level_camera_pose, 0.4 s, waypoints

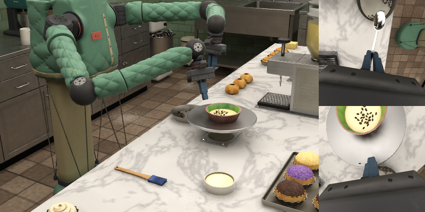R 177 648 1697, 17 91 -38, -92 1 -40, 0. L 234 602 1955, -9 99 -9, -74 -1 67, 9. Camera 785, -1 37 93, 100 2 0
R544662674517591462408501460000 L558651739491599491426499567009

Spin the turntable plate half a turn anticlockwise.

R544668673518591462408501460000 L558651739491599491426499567001
